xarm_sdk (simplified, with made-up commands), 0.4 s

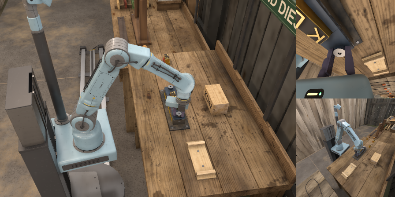R 511 -116 66, 0 -1 -100, 86 -50 0, 27. Base. Camera 82 -1012 1084, 21 70 -68, 96 -28 0
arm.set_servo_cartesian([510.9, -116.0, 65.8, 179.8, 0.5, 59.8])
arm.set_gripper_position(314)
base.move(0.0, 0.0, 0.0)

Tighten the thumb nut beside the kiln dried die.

arm.set_servo_cartesian([508.7, -118.7, 65.7, 180.0, 0.1, 43.5])
arm.set_gripper_position(0)
base.move(0.0, 0.1, 0.0)
